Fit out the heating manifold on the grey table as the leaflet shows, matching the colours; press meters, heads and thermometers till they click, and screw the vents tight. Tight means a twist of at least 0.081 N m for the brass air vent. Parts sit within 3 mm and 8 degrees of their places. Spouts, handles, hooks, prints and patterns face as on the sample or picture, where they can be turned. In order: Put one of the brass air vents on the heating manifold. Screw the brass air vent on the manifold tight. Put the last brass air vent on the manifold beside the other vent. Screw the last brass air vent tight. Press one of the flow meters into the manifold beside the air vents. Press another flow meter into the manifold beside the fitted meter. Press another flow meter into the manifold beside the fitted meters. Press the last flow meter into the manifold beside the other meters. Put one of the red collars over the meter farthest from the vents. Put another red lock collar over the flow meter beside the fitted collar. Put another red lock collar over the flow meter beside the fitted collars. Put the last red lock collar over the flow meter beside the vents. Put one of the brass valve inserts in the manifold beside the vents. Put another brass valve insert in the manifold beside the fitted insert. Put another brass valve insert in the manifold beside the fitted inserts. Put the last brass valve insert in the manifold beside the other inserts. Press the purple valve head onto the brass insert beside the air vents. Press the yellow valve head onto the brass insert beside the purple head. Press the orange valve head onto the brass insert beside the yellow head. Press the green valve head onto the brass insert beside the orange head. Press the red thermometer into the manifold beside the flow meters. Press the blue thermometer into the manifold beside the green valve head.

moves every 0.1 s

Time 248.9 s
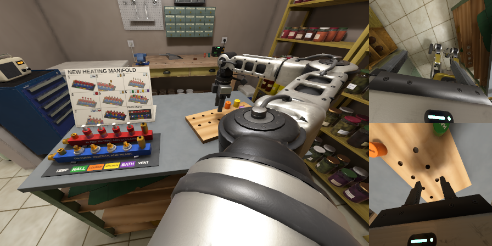C539 R542582382500600499502499400046e582526322 L408530201500600500548500588110e434485135 E438538

R550503520500515499500
R550503520500515499500e500503500
R547503519500515500500e498505503
R544504518500514500500e495504507
R539505516501512499500e494503509
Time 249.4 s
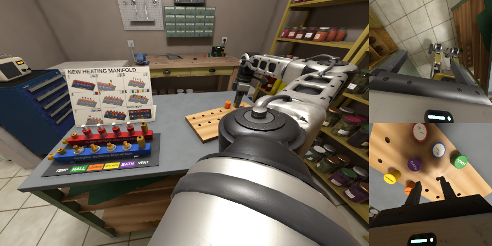C539 R571584394499600499471499404046e581526323 L408530201500600500548500588110e434485135 E438538

R532506513501510499500
R521507509500506500500
R510508505500503500500
R504505503
hold
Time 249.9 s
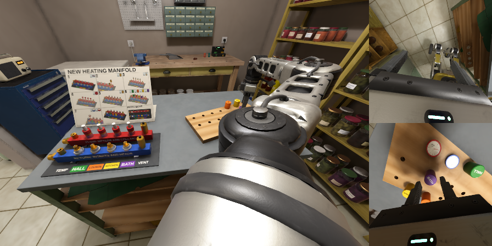C539 R582587398500600500461500408046e579528326 L408530201500600500548500588110e434485135 E438538

hold
hold
hold
R500505499
R501511499
R500516500
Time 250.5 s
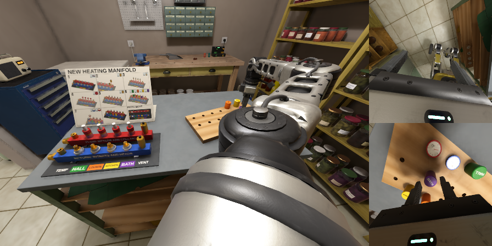C539 R582589398500600500461500408046e579528326 L408530202500600500548500588110e434485135 E438538

R500518500
R500515500
R500510500
hold
R500501500500500500479
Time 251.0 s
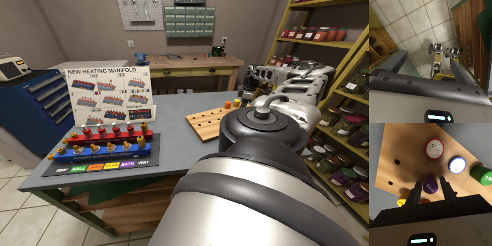C539 R582596398500600500461500408046e578530327 L408530201500600500548500588110e434485135 E438538

hold
hold
hold
R500499500
R500492500500500500490
R500483500
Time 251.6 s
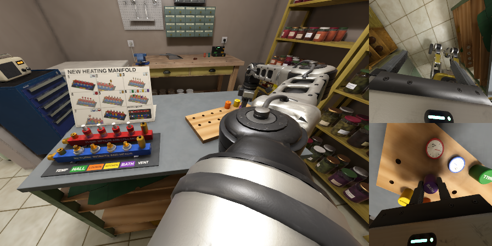C539 R582594398500600500461500408032e578529327 L408530201500600500548500588110e434485135 E438538

R499474499500499500500
R495470498500497500500e503494496
R483474492500489500500e507495491
R471481486500480500500e510495486
R461489480500473500500e510496487
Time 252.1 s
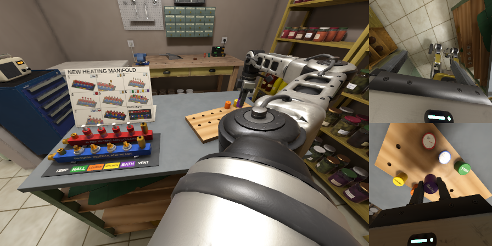C539 R575582395500600500477500403032e581526323 L408530202500600500548500588110e434485135 E438538

R455494477500470500500
R452497476499468500500
R451497476499467500500
R451497476499467501500e500501500
R451497476499467501500e498505504
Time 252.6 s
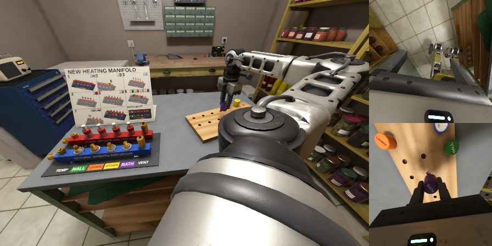C539 R547579381501600500542500409032e584524319 L408530201500600500548500588110e434485135 E438538

R451497476500467501500
R451497476500467500500
R451497476499467500500
R451497476499467500500
R452497476500467501500
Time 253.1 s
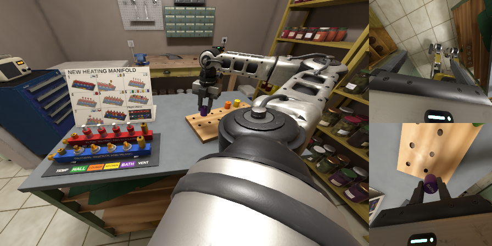C539 R520578368501600500588499452032e579526325 L408530202500600500548500588110e434485135 E438538

R452496476500467501500e481508521
R451496476499468500500
R451497477499468500500
R452497476500467500500
R452496476500467501500
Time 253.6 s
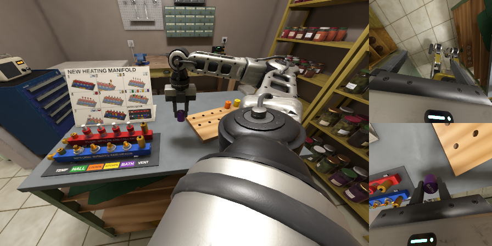C539 R493575355501600500599499513032e565529339 L408530201500600500548500588110e434485135 E438538

R452497476500467500500
R451497477500467500500
R451497476500468500500
R452496476500468501500e448506515
R452496476499467501500e448502511
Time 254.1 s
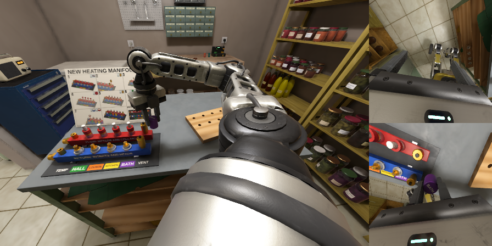C539 R466573342500600500573500569032e539534350 L408530202500600500548500588110e434485135 E438538

R453497477499468500500
R455499478500470500500
R459502480500472501500
R467509484500478501500
R476516488500484501500
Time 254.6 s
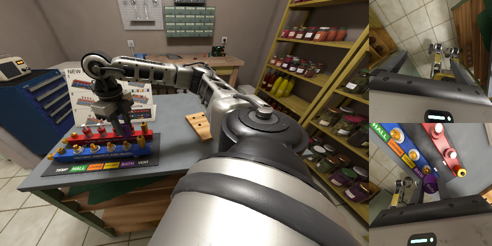C539 R446574332501600500533500594032e513536352 L408530202500600500548500588110e434485135 E438538

R487516493500491501500
R496513498500497500500
R500507500
R500502500
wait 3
R500501500
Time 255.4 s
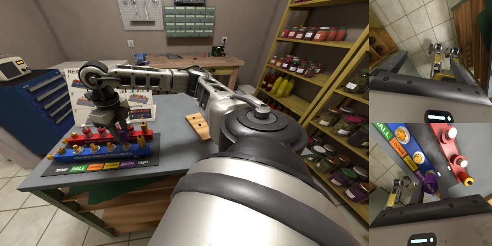C539 R442580331500600500525500597032e510538351 L408530201500600500548500588110e434485135 E438538

R500503499
R500507499
R500509500
R500510500
R500510500
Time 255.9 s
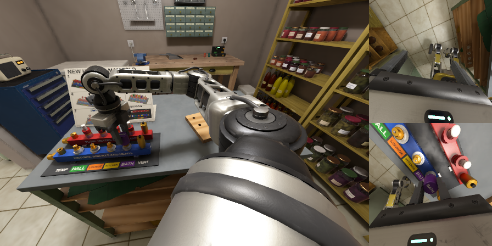C539 R442583331500600500525500597032e510539351 L408530201500600500548500588110e434485135 E438538

R500510500
R500510500
R500510500
R500511500
R500514500
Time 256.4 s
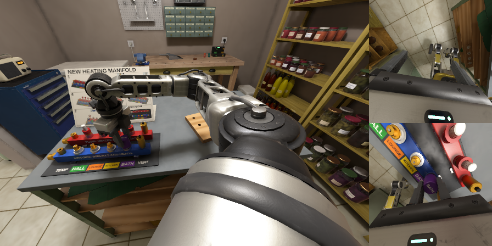C539 R442587331500600500526500597032e511541351 L408530202500600500548500588110e434485135 E438538

R500517500
R500521500
R500524500
hold
hold
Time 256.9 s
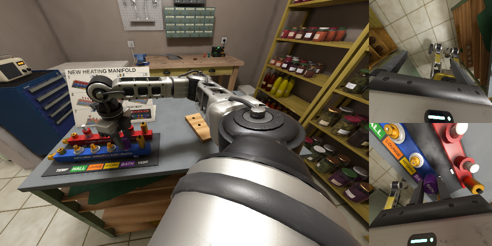C539 R442589331499600501526500597032e510542352 L408530202500600500548500588110e433485135 E438538

R500515500
R500510500
R500505500
R500500500
R500499500
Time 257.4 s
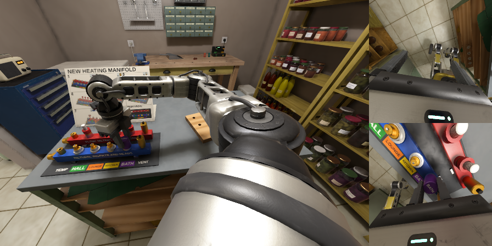C539 R442588331500600500526500597032e511541351 L408529201500600500548500588110e434485135 E438538

hold
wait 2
R500505500
R500512500
R500519500
R500524500
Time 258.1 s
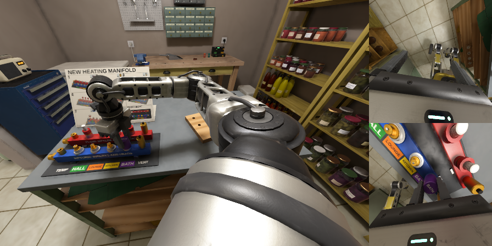C539 R442589331500600500526500597032e510542352 L408530202500600500548500588110e433485136 E438538

R500526500
R500525500
R500519500
R500513500
R500506500
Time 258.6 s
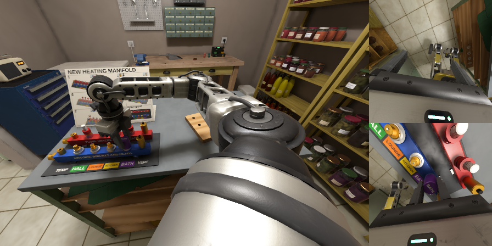C539 R442589331499600501525500597032e511542351 L408530202500600500548500588110e433485135 E438538

R500500500
R500499500
hold
hold
hold
hold
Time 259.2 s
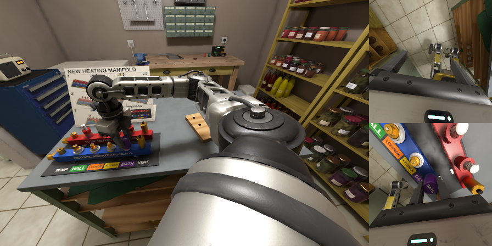C539 R442589331500600500525500597032e511542351 L408529202500600500548500588110e434485135 E438538

R500500500500500500512
hold
hold
R500501500
R500500500
R500492500
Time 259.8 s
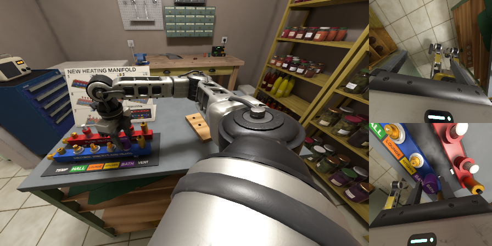C539 R442588331500600500525500597044e511542351 L408529202500600500548500588110e434485135 E438538

R501483500
R504477502500501500500
R509474506500504500503
R521481514500509501500
R533490522500514502500
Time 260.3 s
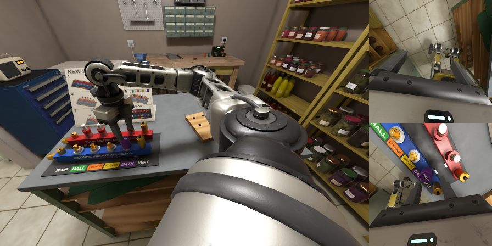C539 R447577334499600501532500595047e516538352 L408530202500600500548500588110e434485135 E438538

R541498527501517502500
R544501529501519502500
R545502530501520502500
R545503530502519502500
R545503530502519502500
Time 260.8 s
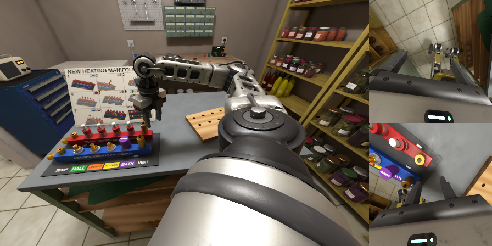C539 R468577347495600503560500580047e545534349 L408530201500600500548500588110e434485135 E438538

R546503531502519502500
R546503531502519502500
R546503530502520501500
R546502531503520501500
R546503531503519501500e531494477
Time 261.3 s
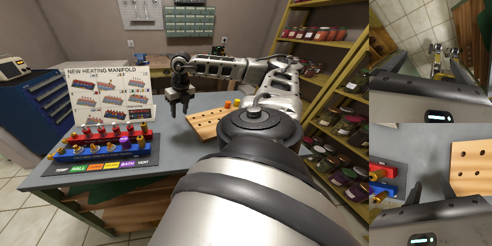C539 R494579364494599509585500553047e568527337 L408530201500600500548500588110e434485135 E438538

R547503531503519501500
R546503530503519501500
R547502530503520500500
R547502531503520500500
R547503531503519500500
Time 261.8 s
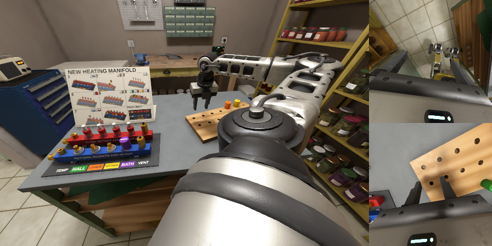C539 R522581382497599517599500515047e578525326 L408530202500600500548500588110e434485135 E438538

R546503531503519500500e507501492
R547502530503519500500
R547502530503519500500
R547502530503520499500
R547502530503520499500
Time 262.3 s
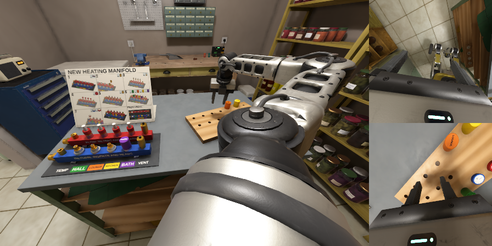C539 R545582397503598521598500482047e580525324 L408530202500600500548500588110e434485135 E438538

R547503530503519499500e495503506
R546503530503519498500e492506509
R544502529503518498500
R542503527503517498500
R537504523502515498500
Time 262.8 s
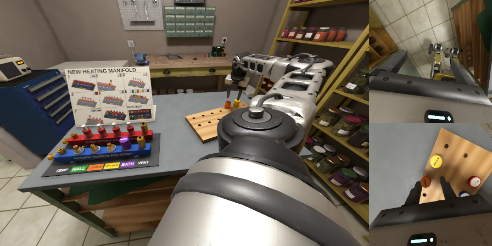C539 R573584414515596523584500446047e575527330 L408530201500600500548500588110e434485135 E438538

R530506519502513498500
R518508513502508499500
R509508507501504499500
R503504503
hold
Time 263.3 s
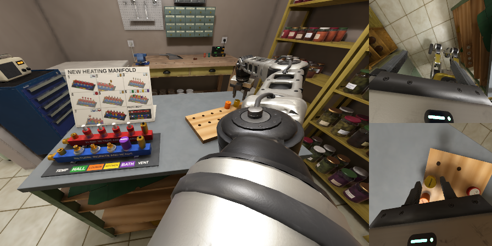C539 R583587420520596522575500434047e569529336 L408530201500600500548500588110e434485135 E438538

hold
hold
hold
R499505501
R499511501
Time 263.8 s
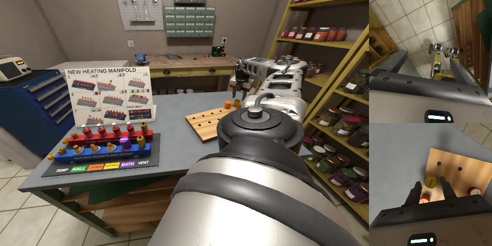C539 R583588420520595522576500435047e569529336 L408530202500600500548500588110e434485135 E438538

R499516501
R500518500
R500515500
R500510500
R500505500
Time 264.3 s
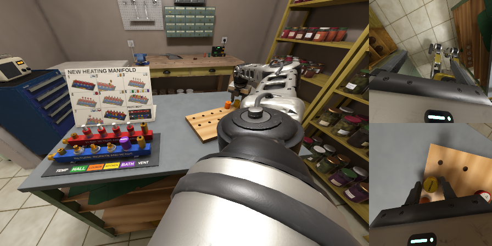C539 R583595420520595522576500435047e568530337 L408530201500600500548500588110e434485135 E438538

R500501500500500501479
hold
R500500500500500500500
hold
R500499499
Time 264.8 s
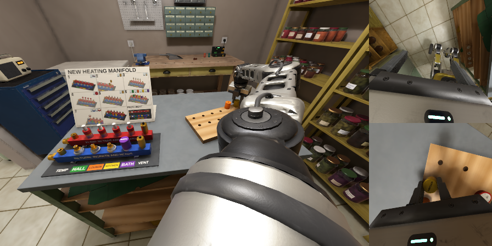C539 R583596420519596522576500435032e568530337 L408530202500600500548500588110e434485135 E438538

R500492500
R500484500500500500490
R499475499500499500500
R496470497500497500500e508496494
R484473491500491500500e515496487
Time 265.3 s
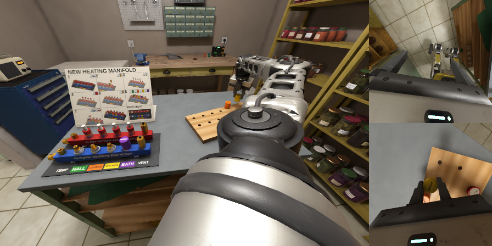C539 R581584419518596523578500438032e570528335 L408530202500600500548500588110e434485135 E438538

R471481485500485500500
R462489479500480500500
R456495475500476500500
R453497474500474500500
R452498473499474501500e511499487
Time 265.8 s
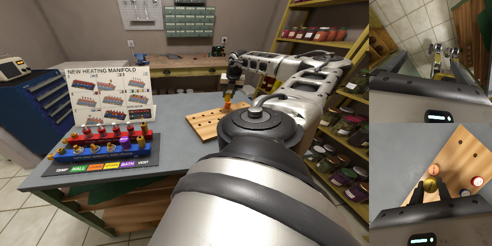C539 R559579407508595529597499475032e580524325 L408530202500600500548500588110e434485135 E438538

R451498473499474501500e509502489
R451498473499474501500e505502494
R451498472499473501500e503501496
R451498472500473500500e500501500
R451497472500474500500e499502502
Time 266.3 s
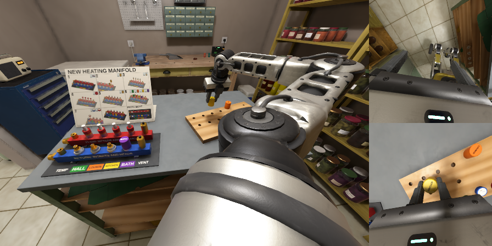C539 R532578392494595529597499524032e582525321 L408530202500600500548500588110e434485135 E438538

R451497472499474501500e496503506
R452497472499474501500e494503508
R452498472500474500500e491502511
R453498471500474500500e488503514
R453497472499474500500e487505516
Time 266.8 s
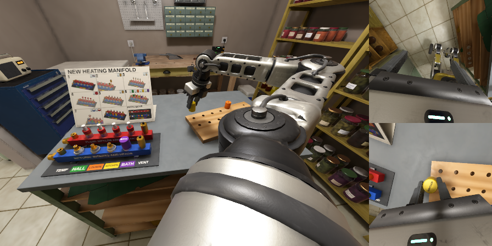C539 R506576377480596522574500567032e579526326 L408530202500600500548500588110e434485135 E438538

R453497472499474500500
R452497471500474500500
R453497471500474501500
R454497471500474501500
R454497471500474500500
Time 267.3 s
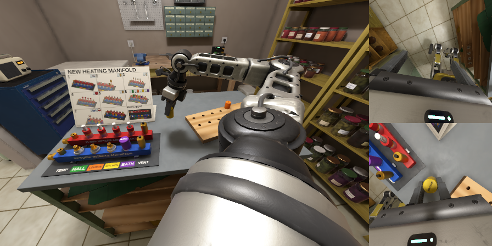C539 R480575361472596510533500595032e566529338 L408530201500600500548500588110e434485135 E438538

R453497471500475500500
R453497471500475500500
R454497471500474500500
R455497471499474500500
R455496471499474501500e453504514
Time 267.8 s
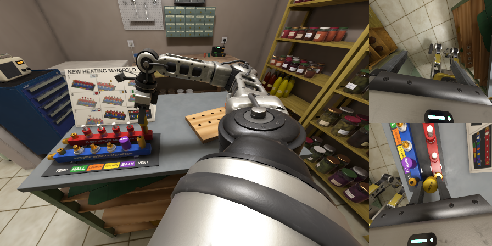C539 R454573346471596495484501599032e543534349 L408530201500600500548500588110e434485135 E438538

R454496471500474501500
R455497472501475501500
R459500473500477500500
R463502476500479500500
R470509480500482500500
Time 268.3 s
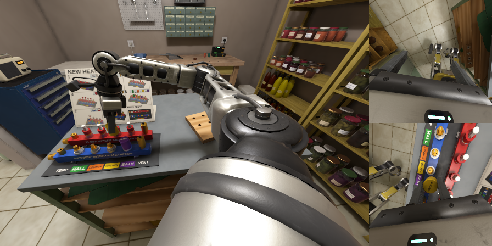C539 R432573331476596483443500582032e516536352 L408530202500600500548500588110e434485135 E438538

R477516485500487501500
R487517492500493501500
R496513498
R500507500
R501502500500500500500
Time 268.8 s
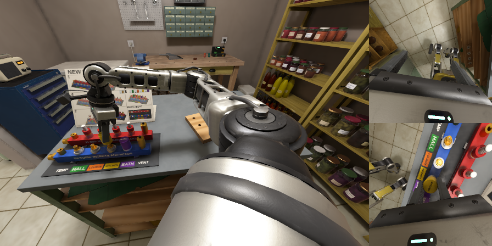C539 R427579328477596481435500576032e509539351 L408530202500600500548500588110e434485135 E438538

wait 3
R500501500
R501503500
R501507500
R500510499
R499512499
